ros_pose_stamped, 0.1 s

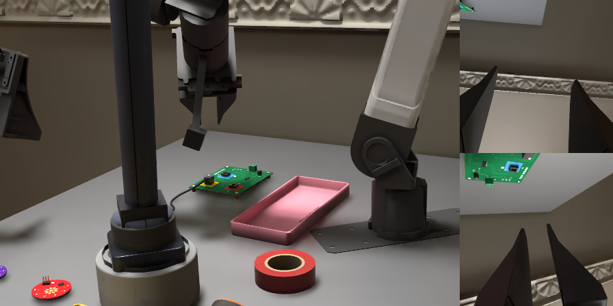R 272 -125 106, 74 -14 -66, 20 98 2, 22. L 284 130 117, 63 -68 -38, 76 64 11, 75. Camera -639 54 340, 93 -21 -29, -24 -97 -5
right_pose: {position: {x: 0.2720, y: -0.1250, z: 0.1062}, orientation: {x: 0.094, y: 0.907, z: -0.033, w: 0.409}}
right_gripper: {position: 0.0221}
left_pose: {position: {x: 0.2845, y: 0.1302, z: 0.1170}, orientation: {x: 0.376, y: 0.741, z: -0.191, w: 0.523}}
left_gripper: {position: 0.0750}

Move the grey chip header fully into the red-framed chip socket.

right_pose: {position: {x: 0.2713, y: -0.1204, z: 0.1010}, orientation: {x: 0.152, y: 0.910, z: -0.048, w: 0.383}}
left_pose: {position: {x: 0.2845, y: 0.1301, z: 0.1170}, orientation: {x: 0.377, y: 0.740, z: -0.191, w: 0.523}}
